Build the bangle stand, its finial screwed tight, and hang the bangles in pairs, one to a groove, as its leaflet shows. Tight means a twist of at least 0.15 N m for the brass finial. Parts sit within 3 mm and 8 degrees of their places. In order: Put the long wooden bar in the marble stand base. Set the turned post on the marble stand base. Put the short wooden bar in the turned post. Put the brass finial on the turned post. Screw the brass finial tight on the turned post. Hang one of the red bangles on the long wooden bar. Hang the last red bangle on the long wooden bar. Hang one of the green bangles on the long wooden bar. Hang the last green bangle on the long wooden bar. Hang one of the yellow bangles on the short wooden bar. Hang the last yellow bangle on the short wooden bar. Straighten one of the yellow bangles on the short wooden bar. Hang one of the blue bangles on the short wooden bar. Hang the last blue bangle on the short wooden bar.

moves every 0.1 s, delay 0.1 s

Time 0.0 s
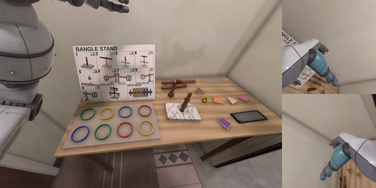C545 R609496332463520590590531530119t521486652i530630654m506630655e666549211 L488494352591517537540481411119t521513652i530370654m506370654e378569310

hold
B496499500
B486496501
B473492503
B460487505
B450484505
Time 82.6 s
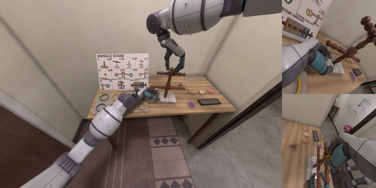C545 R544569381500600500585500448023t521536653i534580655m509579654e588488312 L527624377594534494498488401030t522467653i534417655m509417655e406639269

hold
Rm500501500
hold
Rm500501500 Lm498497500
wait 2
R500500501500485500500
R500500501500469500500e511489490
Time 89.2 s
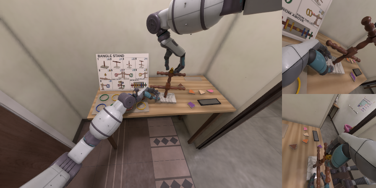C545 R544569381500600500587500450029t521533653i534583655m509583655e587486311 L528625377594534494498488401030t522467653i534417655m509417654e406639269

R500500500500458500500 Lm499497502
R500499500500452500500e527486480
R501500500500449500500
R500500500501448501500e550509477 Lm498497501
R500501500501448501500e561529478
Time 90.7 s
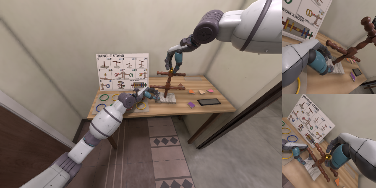C545 R544569381502600500457501590029t521533653i534583655m509583655e638503280 L527624377594534494498488401030t522467653i534417655m509417655e406639269

R501501502499466502500e506530504
R501501502499466501500t500504500i500496500m500496500
R501501502499465501500t500505500i500495500m500495500
R500500501499472501500i500495500m500494500
R499501501499487501500t500501500i499499500m500499500
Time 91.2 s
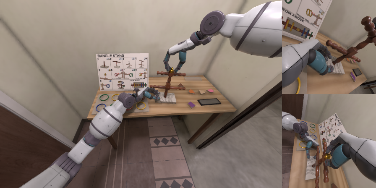C545 R544569381501600501412500547022t521537653i534579655m509579655e640516283 L527624377594534494498488401030t522467653i534417655m509417655e406639269

R500501501499504501500t501505499i499497499m500497499
R500500501500520500500t501511497i499495498m500495498
R500500500500530500500t501508498i500496499m500496498e507481486 Lm499497501
R499500500500533500500t501507498
R500499500501534500500t502508498i499495499
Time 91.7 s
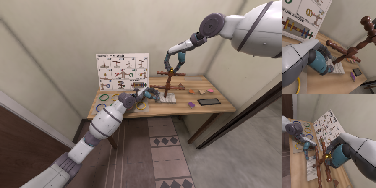C545 R544569381500600499427501568017t521539653i534578654m509576654e640514282 L527624377594534494498488401030t522467653i534417655m509417655e406639269

R500500501501534500500t502509498m499497499e498480495
R500500501501534500500t502510497i499494498m499496498e496489501 Lm498497500
R499500501501535499500e495506509
R499500501500539499500t502510497i499493498m500495498e489506516
R499500501500543499500m500496499
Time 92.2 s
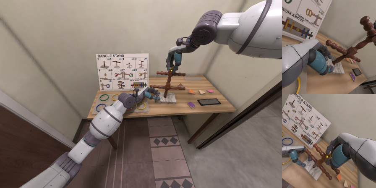C545 R544570381500600500483500599016t521540652i534577654m508575653e640509281 L528624377594534494498488401030t522467653i534417655m509416654e406639269

R498500501501545499500
R498500502501546498500e467484529 Lm499498502
R499500502500546498500
R498500502499546498500e457480531
R498500502499546498500e455482530 Lm500498501
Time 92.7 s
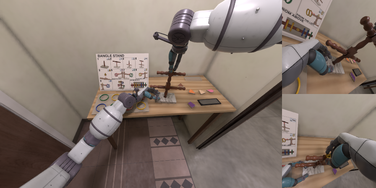C545 R544569381498600500563501578016t521540652i534577654m509575653e626504294 L528624377594534494498488401030t522467653i534417655m509417654e406639269

R499499501499546498500t502510498m500497499e454480526
R499500501499546498500t502509498e449469521
R499499502499547498500i499494498e448467517
R499499502499547498500i499495499e451475515
R500500502499545499500t502508498m500498500e460486513
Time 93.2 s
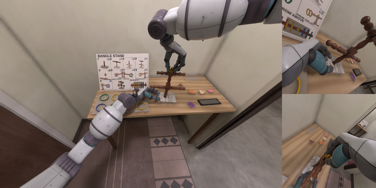C545 R544569381499600501600501502016t521540653i534577654m509575654e602491307 L528624377594534494498488401030t522467653i534417655m509417654e406639269

R501499502499540499500e465488510
R501499501499533499500t501506499i499496499e474493508
R500499501500520499500t500502500i500499500m500499500 Lm499497501
Rt500499500i500500499m500500499
Ri500501500
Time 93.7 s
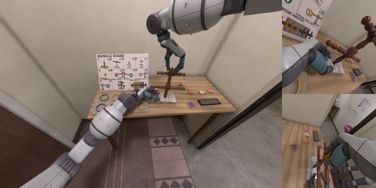C545 R544569381500600501585500448017t521539653i534578655m509575654e587487311 L528625377594534494498488401030t522467653i534417655m509417654e406639269

Rt500499500i500501500m500501500
Ri500502500m500502500 Lm498497501
Rt501497500i500503500m500504500
R500501501i500503500m500504500
hold
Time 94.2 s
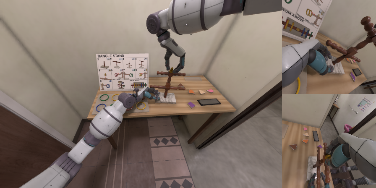C545 R544569381500600501585500448023t521536653i534580655m509579654e587487311 L528624377594534494498488401030t522467653i534417655m509416654e406639269

Rt500499500i500501500m500501500
hold
Rm500501500 Lm499498501
hold
Rt500499500
Rm500501500
R500501501499498500500i499501500m500501500 Lm500498502
R500501501499485500500
R500501500500470500500
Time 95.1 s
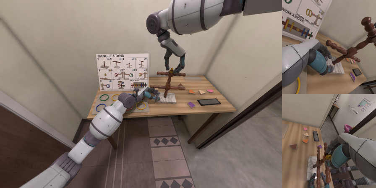C545 R544569381500600500586500449028t521534653i534582655m509582654e587487312 L528624377594534494498488401030t522467653i534417655m509417654e406639269

R500500500501459500500e520486484 Lm499497501
R501499499500452501500m500501500
R501500499500449501500
R501501500501448501500e547507477
R501501500501448501500e555522477
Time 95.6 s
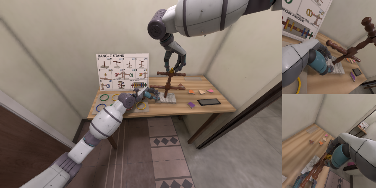C545 R544569381500600499597500523029t521534653i533583655m509583654e599482304 L528624377594534494498488401030t522467653i534417655m509417655e406639269

R501501500500448501500e557529475 Lm499497500
R502501501501449501500
R501501500501449501500e549520467
R501500500500451502500
R501500501500454502500e536522473
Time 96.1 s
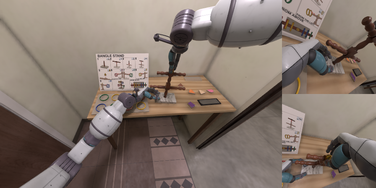C545 R544569381502600499536500593029t521534653i533583655m509583654e626493290 L527624377594534494498488401030t522467653i534417655m509417654e406639269

R502501502500458502500 Lm499498501
R501500502500462502500e521516483
R501501501500465503500
R501500501500466502500
R501501502500467502500
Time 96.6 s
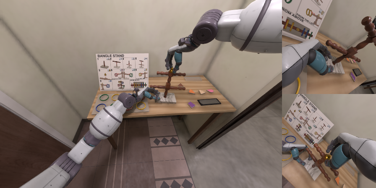C545 R544569381502600500461501592029t521534653i533583655m509583654e639503280 L528624377594534494498488401030t522467653i534417655m509416654e406639269

R501501503499467502500e505532506
R501501502499466501500t500503500i500496500m500497500 Lm499498502
R501501502499465501500t500504500i500495500m500496500
R500501501499474502500t500504500i500495500
R499501501499488501500t500504500i500496500m500496500
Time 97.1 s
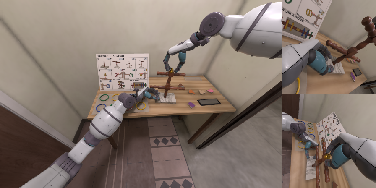C545 R544569381501600501414501551024t521536653i533580655m509581654e640517284 L527625377594534494498488401030t522467653i534417655m509417655e406639269

R500501501499506500500t500503499i500498499m500499500
R500500501499521500500t501509498i499496499m500497499e506486489 Lm499497501
R500500500500530500500t502511497i499495498m500497498
R499500500500533500500t502512497i499493498m500496498
R499500501501534500500t503512496i499491497m500496498e501477491
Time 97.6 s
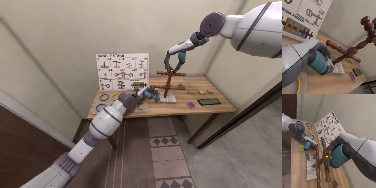C545 R544569381501600500423501564017t521540652i533578655m509577653e641514282 L527624377594534494498488401030t522467653i534417655m509417655e406639269

R500500501501535500500m500497499
R500500500501535500500t503513496i499490497m500496499e496493502
R499501501501535500500m500495499e495510510
R499501501500539499500
R499500501500543499500m500496499 Lm499498500
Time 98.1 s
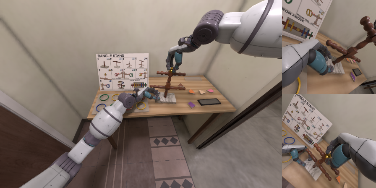C544 R544569381500600500478500597015t521541652i534577654m509575653e640509282 L527624377594534494498488401030t522467653i534417655m509416655e406639269

R498500501501545499500
R498500502500546498500t503512497i498492498m500497499
R499501502500546498500t503511497e461485532
R499501502500546498500t503510498i498493498m500498499e457479530 Lm499498501
R499500501499546498500t503509498e456483529
